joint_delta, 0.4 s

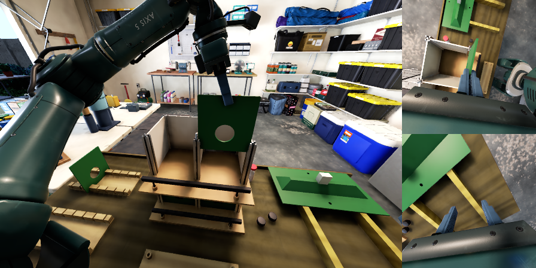R joints 98 63 -108 68 -83 81 16, 503 -497 155, 0 0 -100, -20 -98 0, 57. L joints 116 30 -75 84 -62 99 -14, 446 76 475, 7 -34 -94, -98 -20 0, 4. Torso joints 488. Base. Head 19 31. Camera 114 30 569, 81 28 -51, 33 -94 0

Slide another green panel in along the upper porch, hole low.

R499500500500500499500500 L471493442554465490517515 B500500500
